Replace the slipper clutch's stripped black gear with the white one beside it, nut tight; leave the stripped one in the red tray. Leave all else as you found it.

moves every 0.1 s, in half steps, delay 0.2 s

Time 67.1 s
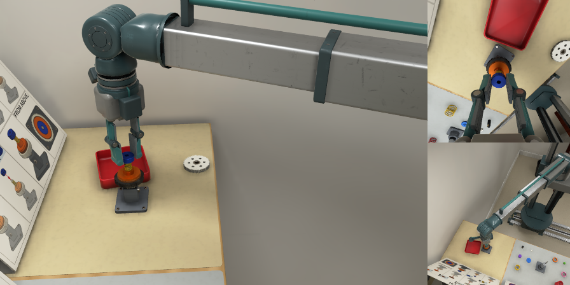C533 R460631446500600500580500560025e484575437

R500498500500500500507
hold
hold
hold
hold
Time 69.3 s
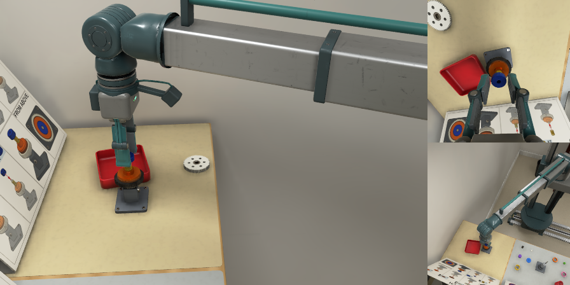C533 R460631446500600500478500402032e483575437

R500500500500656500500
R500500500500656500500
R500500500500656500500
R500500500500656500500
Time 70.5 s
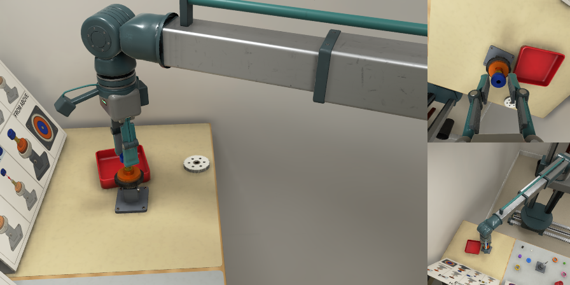C533 R460631446500600500460500592032e483575437

hold
hold
R500500500500502500500
hold
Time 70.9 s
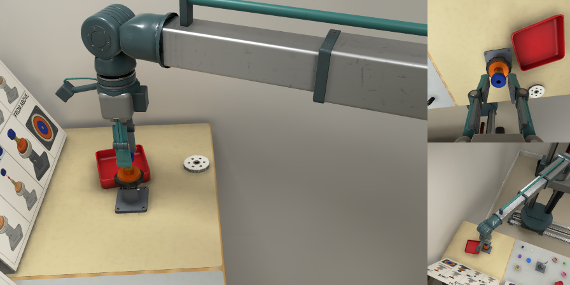C533 R460631446500600500507500600032e483575437

hold
R500500500500500500468
hold
hold
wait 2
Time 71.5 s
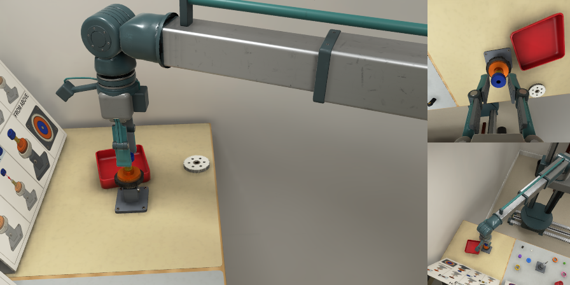C533 R460631446500600500508500600032e483575437

hold
R500500500500494500500
R500500500500456500500
R500500500500410500500
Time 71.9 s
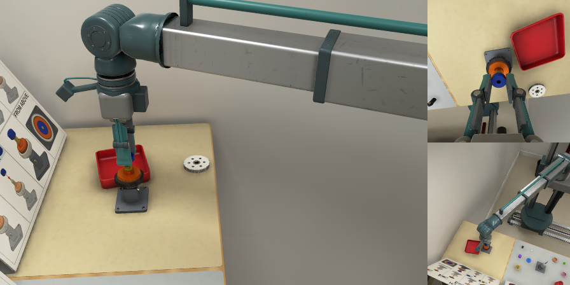C533 R460631446500600500508500600025e483575437

R500500500500374500500
R500500500500358500500
R500500500500352500500
R500500500500350500500
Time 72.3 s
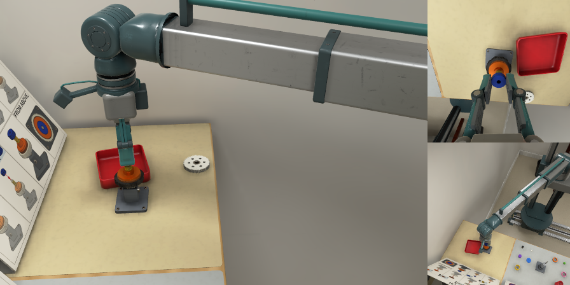C533 R460631446500600500472500596024e483575437

R500500500500348500500
R500500500500348500500
R500500500500348500500
R500500500500348500500
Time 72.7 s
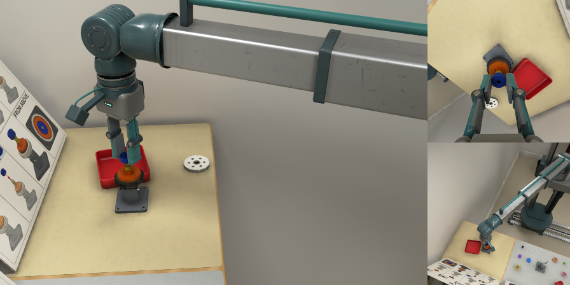C533 R460631446500600500412500548024e483575437

R500500500500348500500
R500500500500348500500
R500498500500348500500
R500498500500348500500
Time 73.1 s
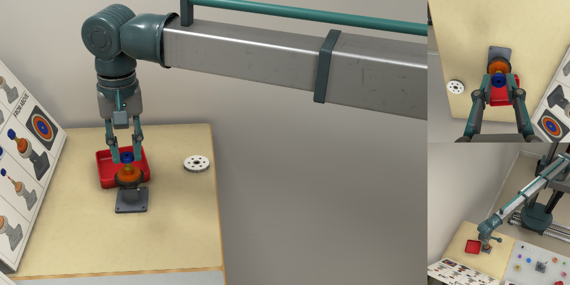C533 R460631446500600500405500469024e483575437

R500498500500348500500
R500498500500348500500
R500498500500348500500
R500498500500348500500
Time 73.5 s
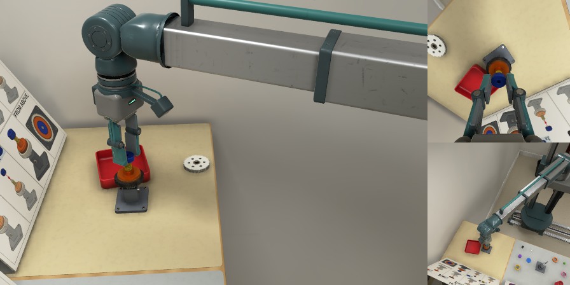C533 R460631446500600500458500409024e484574437

R500498500500348500500
R500498500500348500500
R500498500500348500500
R500498500500348500500
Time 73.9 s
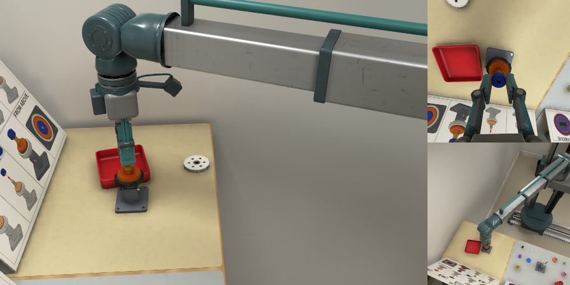C533 R460631446500600500537500407024e484574437

R500498500500348500500
R500498500500348500500
R500500500500348500500
R500500500500348500500
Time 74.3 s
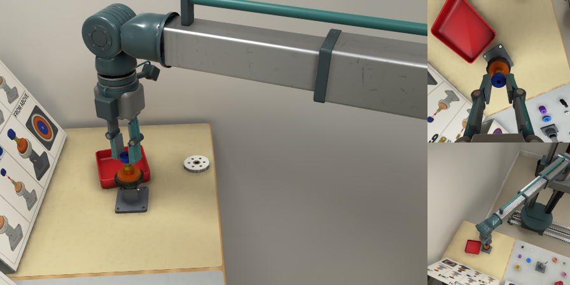C533 R460631446500600500593500463024e483574437

R500500500500348500500
R500500500500356500500
R500496500500394500500
R500494500500438500500
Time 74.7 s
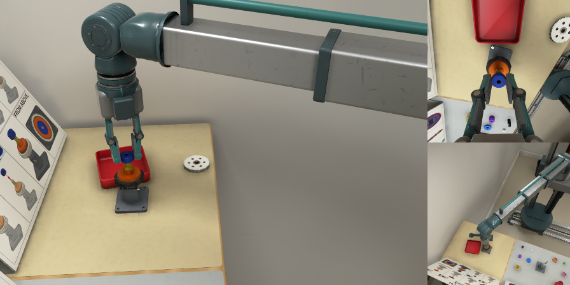C533 R460630446500600500591500543024e483574437

hold
R500496500
R500498500
hold
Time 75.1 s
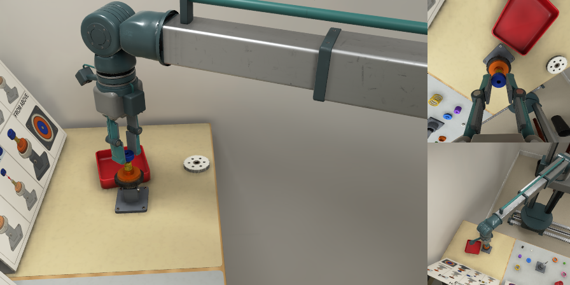C533 R460630446500600500562500578024e483574437

hold
R500480498
R503462491
R517458465
R530472434
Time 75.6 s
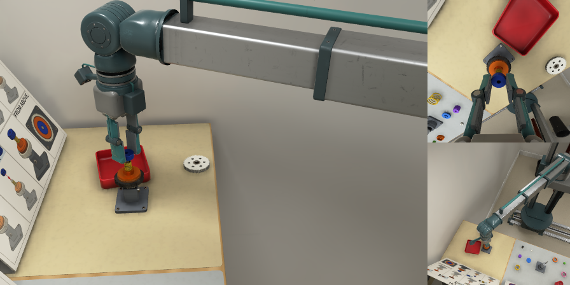C533 R460629446500600500562500579024e483573437

R542510408
R544550399
R539592415
R528620437
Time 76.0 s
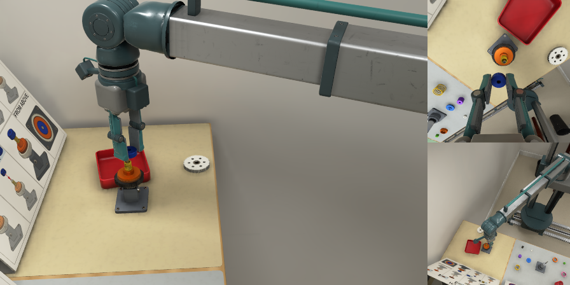C533 R463624438500600500562500579024e487569430

R516632463
R509628478
R504604489
R503574493
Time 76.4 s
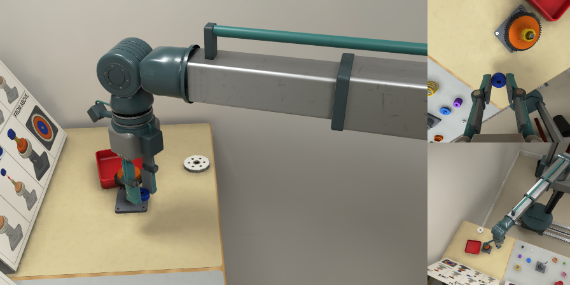C533 R469640427500600500562500579024e492583420

R502540498
hold
R500506500
hold
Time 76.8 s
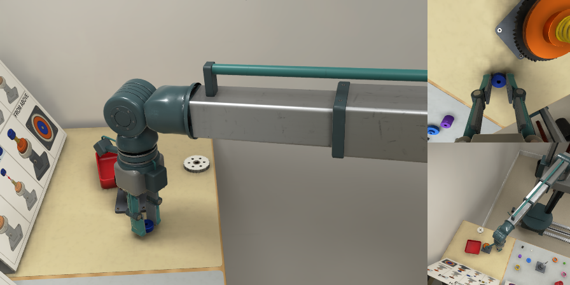C533 R469654425500600500562500579024e493595418

hold
R500502500500500500525
hold
hold
hold
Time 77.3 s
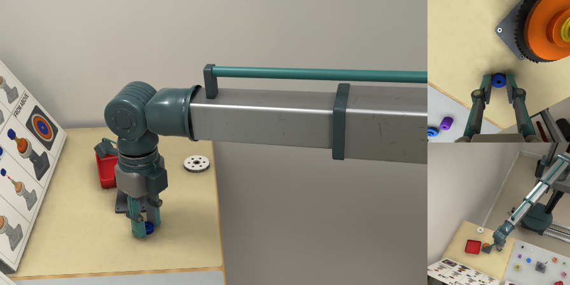C533 R469655425500600500562500579025e493596418

hold
hold
R500482502
R498450502
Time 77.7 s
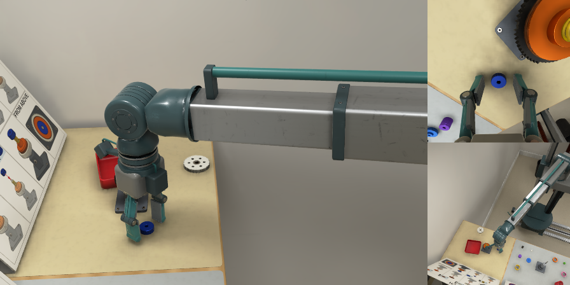C533 R469655425500600500562500579050e493596418

R497410509
R492378515
R485368535
R474374561500502500500
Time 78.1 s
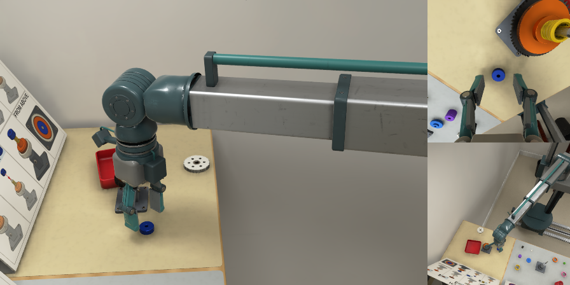C533 R469647426500600500562500579050e493591419

R461406585
R454452605
R459506596
R471560568
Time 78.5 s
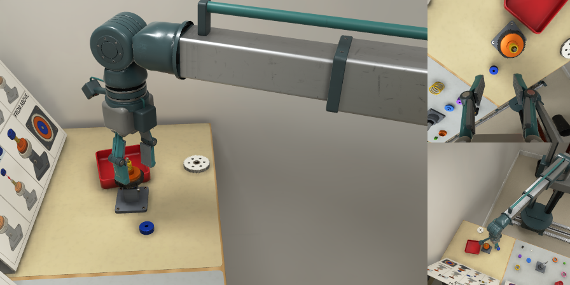C533 R465629435500600500562500578050e489574425

R484582537
R494578513
R497552505
R500528500
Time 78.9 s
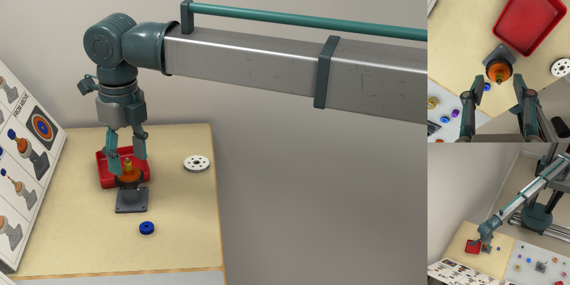C533 R460636446500600499562500578050e484578437

R500512500
R500504500500502500500
hold
hold
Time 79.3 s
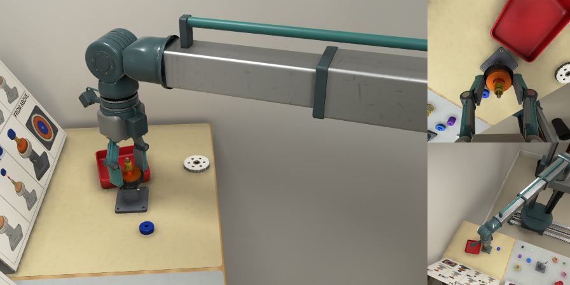C533 R460641446500600500562500578050e483583437

hold
R500502500500500500490
R500502500500500500490
R500502500500500500490
R500502500500500500492
